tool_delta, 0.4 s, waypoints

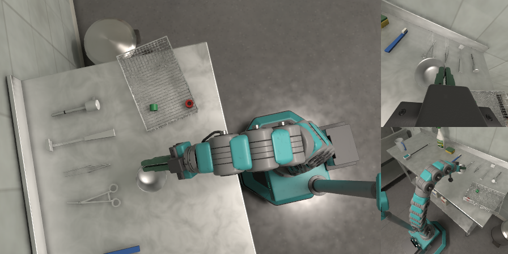R -117 897 25, -82 57 -9, -28 -27 92, 4. Camera 1924, -1 99 14, 100 1 0

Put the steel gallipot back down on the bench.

R492454522508492532496
